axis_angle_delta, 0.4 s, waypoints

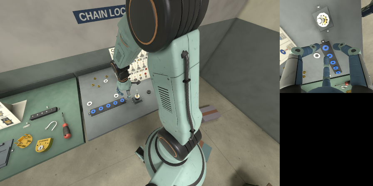R 370 -53 108, -1 -1 -100, -30 96 -1, 41, tips 0 -28 147, 24 15 147, -24 14 146. Base. Camera 24 159 672, 41 -41 -82, -71 -71 0

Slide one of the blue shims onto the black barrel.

position: 3.0 3.1 -6.6; rotation: 0.05 -0.03 -1.00 8.9; gripper: 4.1; thumb: 0.0 0.1 0.0; index: -0.1 0.0 0.0; middle: 0.1 0.0 0.0
